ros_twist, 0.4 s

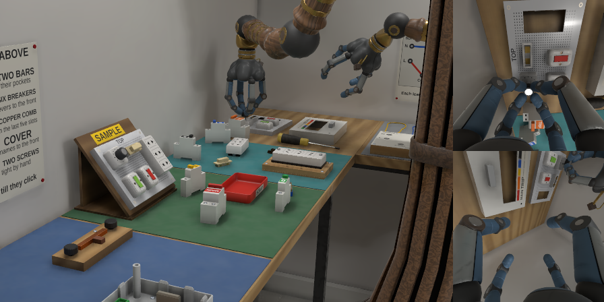R 460 -271 184, 72 -6 -69, 63 -37 69, 109, tips 0 -64 179, 64 0 179, 0 65 179, -64 0 179. L 679 -32 69, -1 0 -100, -50 -87 0, 18, tips 0 19 176, 19 0 175, 0 -19 175, -19 0 175. Camera -686 1543 526, 65 -71 -28, -73 -68 3

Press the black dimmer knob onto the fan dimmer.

right_twist: {linear: {x: 0.000, y: 0.000, z: 0.000}, angular: {x: 0.00, y: 0.00, z: 0.00}}
right_gripper: {position: 0.109}
right_thumb: {thumb_x: 0.000, thumb_y: 0.000, thumb_z: 0.000}
right_index: {index_x: 0.000, index_y: 0.000, index_z: 0.000}
right_middle: {middle_x: 0.000, middle_y: 0.000, middle_z: 0.000}
right_ring: {ring_x: 0.000, ring_y: 0.000, ring_z: 0.000}
left_twist: {linear: {x: -0.001, y: 0.002, z: -0.022}, angular: {x: 0.00, y: 0.00, z: 0.00}}
left_gripper: {position: 0.003}
left_thumb: {thumb_x: 0.000, thumb_y: 0.000, thumb_z: 0.000}
left_index: {index_x: 0.000, index_y: 0.000, index_z: 0.000}
left_middle: {middle_x: 0.000, middle_y: 0.000, middle_z: 0.000}
left_ring: {ring_x: 0.000, ring_y: 0.000, ring_z: 0.000}
